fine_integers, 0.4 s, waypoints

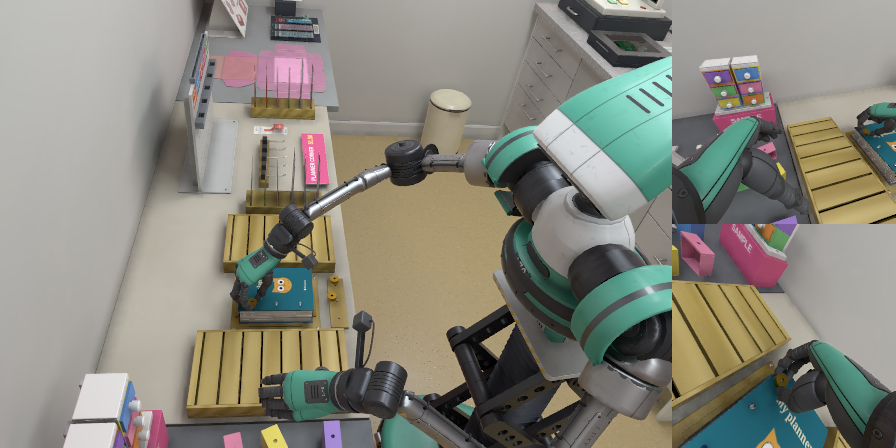R 611 -198 34, 3 1 -100, 93 37 3, 12, tips 11 38 123, 26 64 125, 5 65 124, -10 40 62, -21 40 56. L 547 114 171, 0 -56 -83, -100 0 -1, 96, tips 15 12 123, 21 -106 124, 4 -106 125, -13 -107 122, -28 -104 102. Base. Camera 640 632 1001, -18 -73 -65, -98 16 9
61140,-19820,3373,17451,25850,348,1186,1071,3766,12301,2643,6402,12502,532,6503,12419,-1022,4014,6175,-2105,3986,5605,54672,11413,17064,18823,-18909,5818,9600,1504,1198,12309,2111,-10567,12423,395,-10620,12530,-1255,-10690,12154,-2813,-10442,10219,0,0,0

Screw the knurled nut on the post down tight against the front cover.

61241,-19638,3310,20972,22971,256,15,2287,7217,10467,2109,4294,11711,540,4880,11654,-1018,4106,5735,-2140,4082,5288,54719,11417,17053,18825,-18909,5818,9600,1502,1198,12309,2112,-10567,12423,394,-10620,12530,-1257,-10690,12154,-2814,-10442,10219,3,-13,-2
